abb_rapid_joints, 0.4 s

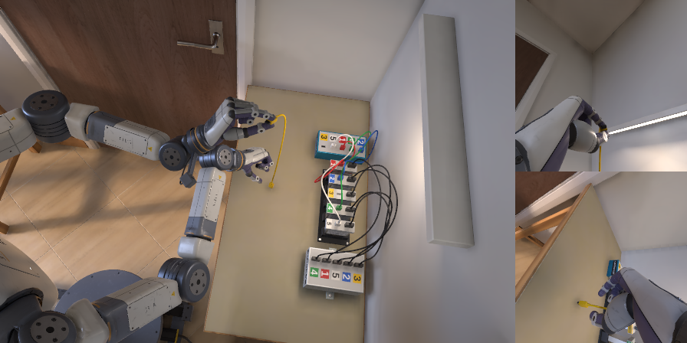R joints 42 13 -37 66 -8 -73 11, 703 -244 879, 2 -58 -82, 99 12 -6, 18, tips 15 24 124, 15 69 125, 7 44 74, -10 40 66, -21 39 60. L joints 76 -6 -84 69 -61 -45 146, 650 -270 1290, 64 -77 -5, -27 -17 -95, 0, tips 15 -40 124, 16 -59 125, 7 -45 63, -10 -43 56, -22 -41 51. Torso joints 769. Base. Camera 276 -483 2000, 35 21 -91, 60 -80 4
T_ROB_R: MoveAbsJ [42.4,13.1,-37.0,66.5,-7.7,-73.2,10.7], vmax, fine, tool0;
T_ROB_R: g_MoveTo 17.6;
T_ROB_R: Set_thumb [15.0,24.1,124.4];
T_ROB_R: Set_index [15.3,69.4,125.4];
T_ROB_R: Set_middle [6.7,43.9,73.7];
T_ROB_R: Set_ring [-9.7,40.1,65.8];
T_ROB_R: Set_little [-21.0,38.8,59.7];
T_ROB_L: MoveAbsJ [76.3,-5.6,-83.8,68.8,-60.8,-45.4,145.9], vmax, fine, tool0;
T_ROB_L: g_MoveTo 0.0;
T_ROB_L: Set_thumb [15.5,-40.4,123.8];
T_ROB_L: Set_index [16.0,-59.1,125.0];
T_ROB_L: Set_middle [6.8,-44.7,63.2];
T_ROB_L: Set_ring [-10.1,-43.5,55.8];
T_ROB_L: Set_little [-21.8,-41.4,51.0];
Set_torso [769.1];
Set_base [0.0,0.0,0.0];

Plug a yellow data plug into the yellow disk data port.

T_ROB_R: MoveAbsJ [42.8,13.3,-38.3,61.6,-8.9,-68.6,9.9], vmax, fine, tool0;
T_ROB_R: g_MoveTo 17.9;
T_ROB_R: Set_thumb [15.0,23.5,124.8];
T_ROB_R: Set_index [15.2,69.0,125.8];
T_ROB_R: Set_middle [6.6,44.0,73.5];
T_ROB_R: Set_ring [-9.8,40.1,65.8];
T_ROB_R: Set_little [-20.8,39.2,59.5];
T_ROB_L: MoveAbsJ [76.3,-5.6,-83.9,68.8,-60.9,-45.4,146.0], vmax, fine, tool0;
T_ROB_L: g_MoveTo 0.6;
T_ROB_L: Set_thumb [17.2,-55.9,117.9];
T_ROB_L: Set_index [18.4,-44.0,119.2];
T_ROB_L: Set_middle [6.8,-44.1,63.8];
T_ROB_L: Set_ring [-10.4,-42.9,55.8];
T_ROB_L: Set_little [-21.4,-41.0,51.4];
Set_base [0.1,0.0,0.0];
